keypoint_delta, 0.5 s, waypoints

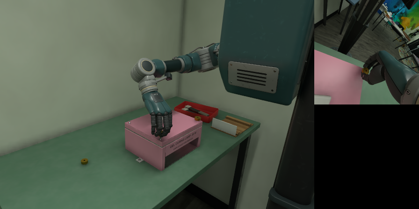R 24 367 693, 0 100 -4, 56 -3 -83, 17, tips 15 31 124, 21 62 125, 4 64 125, -12 58 121, -28 60 110. Camera 1322, 1 36 93, 100 -3 0

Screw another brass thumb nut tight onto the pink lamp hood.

R501512500509499489489499511t500511497i500495498m500495498r500500500
